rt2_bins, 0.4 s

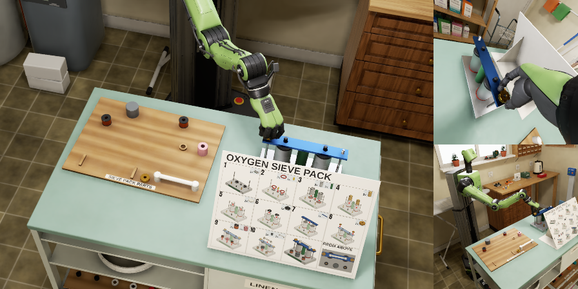R 711 -89 151, 0 0 -100, 99 16 0, 5, tips -1 33 125, 31 61 125, 7 45 70, -10 42 62. Base. Camera 1708 -687 1500, -58 25 -78, 35 94 4

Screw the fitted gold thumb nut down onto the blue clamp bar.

0 128 128 128 128 128 128 255 136 131 127 125 123 127 128 128 128 128 128 128 128 128 128
